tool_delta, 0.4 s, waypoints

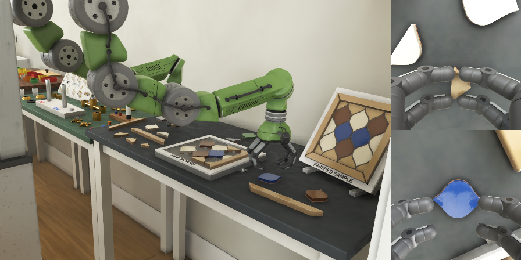R 238 426 1042, 0 100 0, -98 0 -20, 47, tips 18 -31 131, 18 32 131, -18 32 131, -18 -31 131. L -78 438 1506, 0 100 0, 1 0 100, 3, tips 18 10 131, 18 -9 130, -18 -10 131, -18 10 131. Base. Camera 463, 1 29 96, 100 -3 0

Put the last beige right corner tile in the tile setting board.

R500500500500500500501t500500500i500499500m500500500r500501500 L461452467501501501497t500495497i500507496m500508495r500492495 B500500500
